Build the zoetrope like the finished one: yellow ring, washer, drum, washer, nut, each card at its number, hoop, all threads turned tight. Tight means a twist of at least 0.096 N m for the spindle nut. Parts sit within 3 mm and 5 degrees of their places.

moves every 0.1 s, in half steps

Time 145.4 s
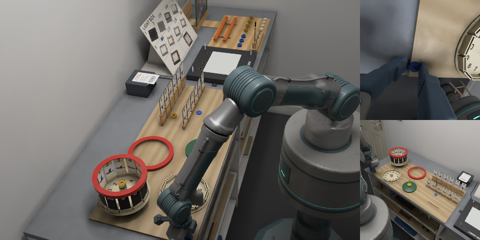C541 R482789436510597521542476588031e531657458

R503500501514500493500
R502500504511500495495
R502500504505500497500
hold
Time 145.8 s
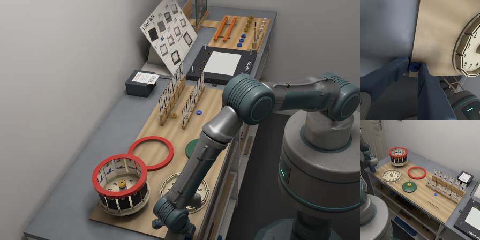C541 R482789436514595528541469586026e530661455

hold
R501500502500500500493
hold
hold
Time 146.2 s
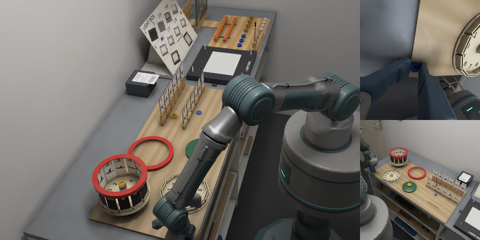C541 R482789436514595529541468585022e530662455

hold
R502486504498500501495
R504470509
R507448532
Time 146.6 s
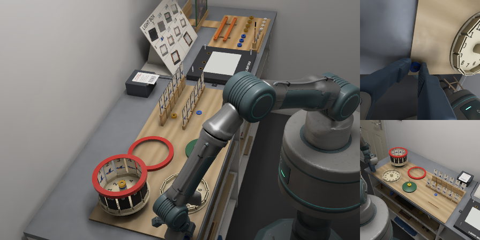C541 R482786437513595528541469586022e530659456

R513436560500502500500
R518440598500504500500
R523452622500506500500
R525464637501506497500
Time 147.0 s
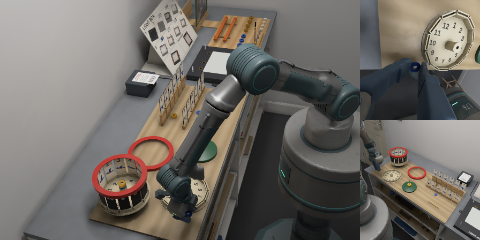C541 R486775457514595527544470585022e533646467

R525466638502506499500
R526468637502506499500
R528466637502506499500
R527466640502504499500
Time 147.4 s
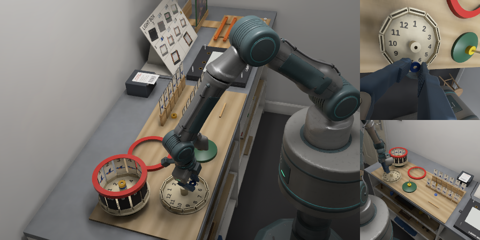C541 R491769484516595526547470583022e536635483

R525466639502504499500
R526466639502506499500
R526468637502506499500
R525468636503506501500
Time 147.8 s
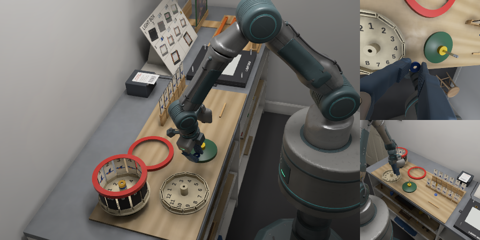C541 R495763512517595525550470581022e541627498

R523470631503504501500
R521472617503504501500
R518478600502504499500
R513490575
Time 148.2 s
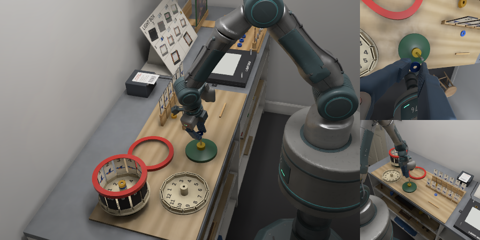C541 R499759534518595525552470580022e546623511

R509502554502502499500
R507514529
R502516511
R501512502
